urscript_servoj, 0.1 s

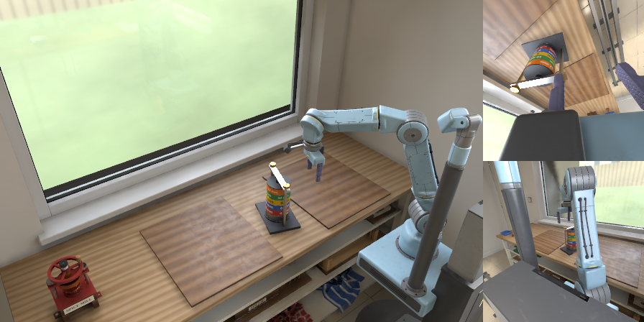R joints -54 15 -13 86 -25 96 122, 394 321 324, -1 0 -100, -94 35 1, 72. Torso joints 463. Base. Camera -533 1281 1241, 68 -47 -56, -57 -82 -1
servoj([-0.9346, 0.2577, -0.2225, 1.5029, -0.4441, 1.6699, 2.1292])
rq_move(1)
set_torso([0.463])
set_base([0.000, 0.000, 0.0000])

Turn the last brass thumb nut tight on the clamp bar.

halt
